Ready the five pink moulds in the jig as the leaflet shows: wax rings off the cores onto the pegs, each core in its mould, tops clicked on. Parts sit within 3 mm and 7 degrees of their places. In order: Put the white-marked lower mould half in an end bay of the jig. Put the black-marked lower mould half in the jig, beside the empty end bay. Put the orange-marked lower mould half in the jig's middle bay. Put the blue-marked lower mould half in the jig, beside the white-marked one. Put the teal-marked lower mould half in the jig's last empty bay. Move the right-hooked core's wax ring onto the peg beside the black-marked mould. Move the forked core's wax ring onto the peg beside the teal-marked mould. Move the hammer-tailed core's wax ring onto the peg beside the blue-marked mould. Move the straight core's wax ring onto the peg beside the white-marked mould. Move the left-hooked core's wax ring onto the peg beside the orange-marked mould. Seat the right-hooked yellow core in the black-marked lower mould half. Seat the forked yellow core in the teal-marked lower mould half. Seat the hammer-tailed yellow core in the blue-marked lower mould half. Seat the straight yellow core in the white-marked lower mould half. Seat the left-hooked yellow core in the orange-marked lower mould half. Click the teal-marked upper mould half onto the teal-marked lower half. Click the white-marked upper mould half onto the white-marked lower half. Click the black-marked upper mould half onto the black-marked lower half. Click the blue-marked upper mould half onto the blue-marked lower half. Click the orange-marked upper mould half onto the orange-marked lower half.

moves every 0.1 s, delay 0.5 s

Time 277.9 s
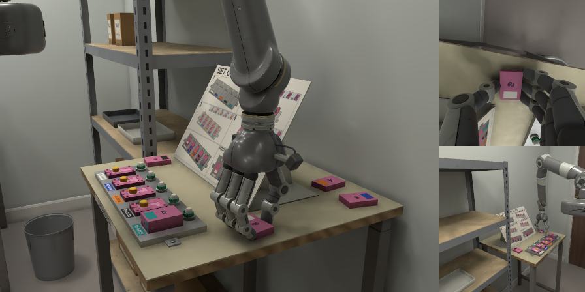C516 R514588424497600499419497442040t500466676i530530678m500530678r470530678e483428447

R463481527500482500500e482470503
R455486537500478500500e481473508
R452490542500476501500e482478513
R452493542500475501500
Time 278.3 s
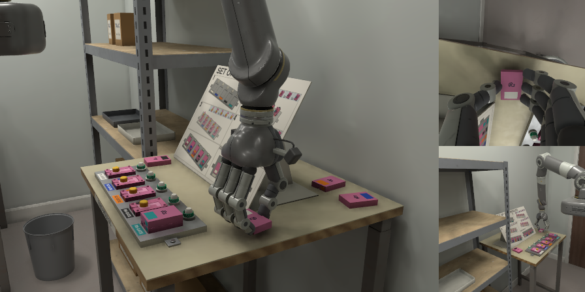C516 R512583425497600498420497440038t500468675i530529678m500529678r470529678e479422449

R452494542500475500500
R452494543500475500500
R452495543500475501500
R452496543500475501500
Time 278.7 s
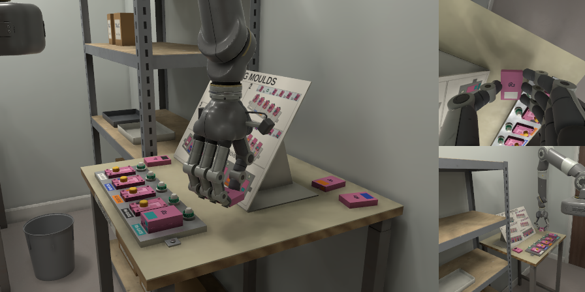C516 R495575439499600497441497419038t500468675i530529678m500529678r470529678e471410451

R453496543500475501500
R453496543500476501500
R454497542500476501500
R455499541500476501500
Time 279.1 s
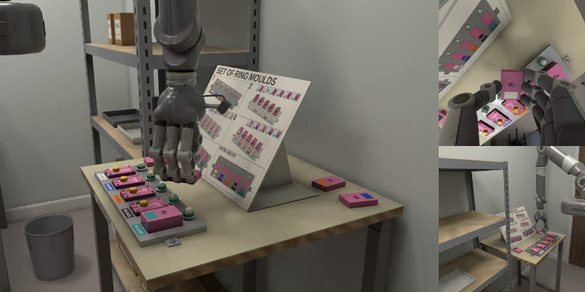C516 R474572458500600497476497403038t500468675i530529678m500529678r470529678e463404462

R460503536501479500500
R467508529501483500500
R480513519500489500500
R490515509500495500500
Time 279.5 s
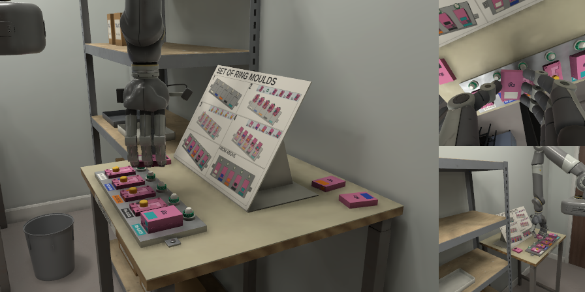C516 R453571477500600496515496401038t500468675i530529678m500529678r470529678e449403480

R497513503
R500508500501500501500
hold
R500501500
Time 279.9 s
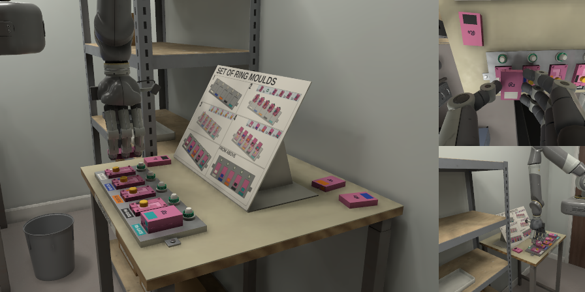C516 R436573492502600497544496410038t500468675i530529678m500529678r470529678e436406493

R500500500
hold
hold
Rt500525492i500485496m500485495r500485496
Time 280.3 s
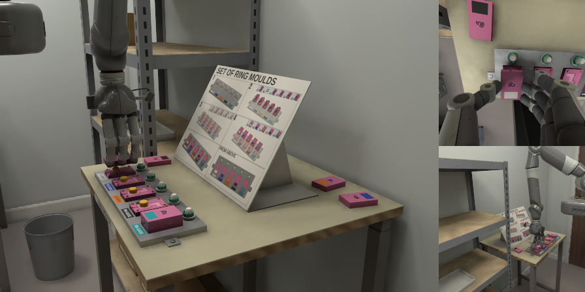C516 R435578493501600497546497411039t500468675i530530678m500530678r470530678e440410495

R500501500
R501504499
R501507499
R501508500
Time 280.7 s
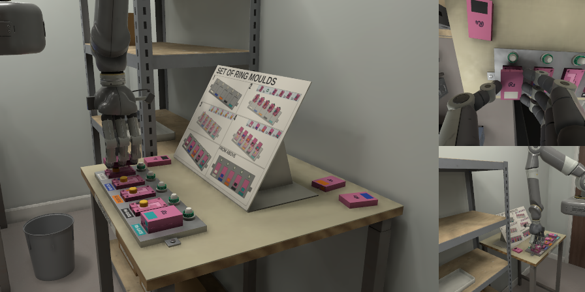C516 R435578493501600497546497411039t500467675i530530678m500530678r470530678e440410494

R500507500
R500505500500500499500
R501504500
R500504500
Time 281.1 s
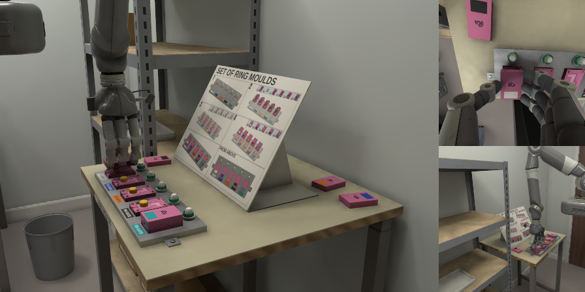C516 R435579493501600497546497411039t500467675i530530678m500530678r470530678e442412495

R500505499e500506504
R500508499e502508504
R500509500e505510503
R501509500t500527490i500486496m500487496r500486496
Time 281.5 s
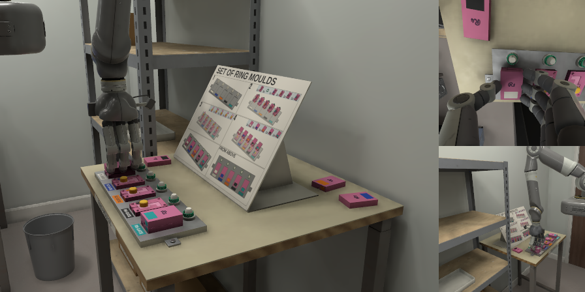C516 R435582493502600497546497411039t500467675i530530678m500530678r470530678e443415496

R501509500
hold
R501506500
R501503499
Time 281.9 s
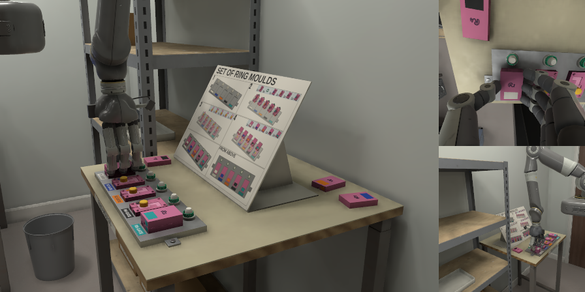C516 R435583493502600497546497411039t500467675i530530678m500530677r470530678e443416497

R501500499
R501499499
R501498499
hold
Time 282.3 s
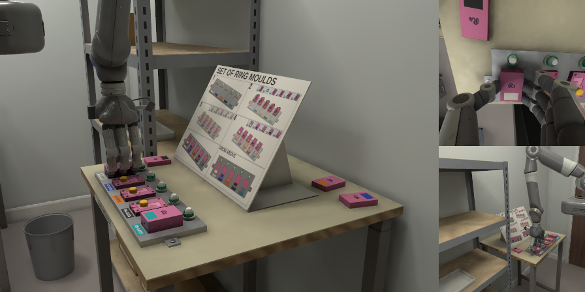C516 R435584493502600497546497411039t500467675i530530677m500530677r470530677e443416497

hold
hold
Rt500515496i500492498m500492498r500492498
Rt500501500i500499500m500499500r500499500
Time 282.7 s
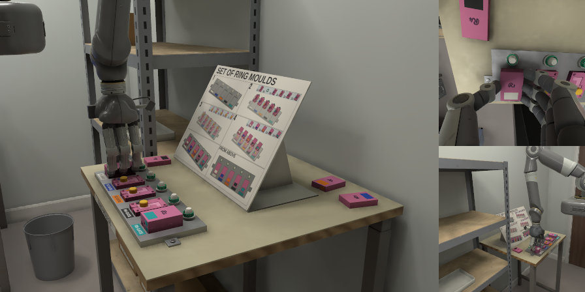C516 R435583493502600497546496411040t500467675i530530678m500530677r470530678e443415497

R500499500t500499500i500501500m500501500r500501500
Rt500498500i500503500m500503500r500503500
Rt500497500i500504500m500504500r500504500
Rt500495500i500506500m500506500r500507500
Rt500494500
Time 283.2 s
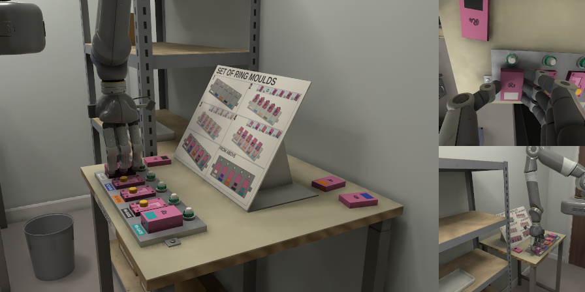C516 R435583493502600497546497411040t500467675i530531678m500531677r470531678e443415496

Rt500496500i500504500
hold
hold
R500496500
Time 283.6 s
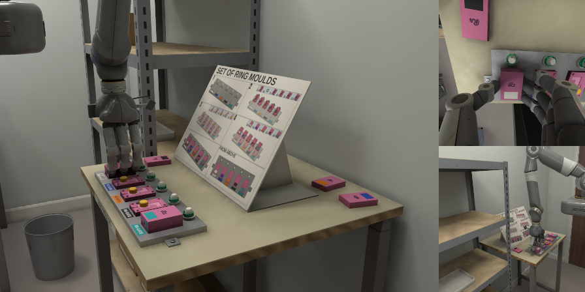C516 R435583493502600497546497411047t500463675i530534678m500534677r470534678e443415496

R500488500500499500500m500501500
R500482501500495500500
R503481504500487500500
R506484506500478500500
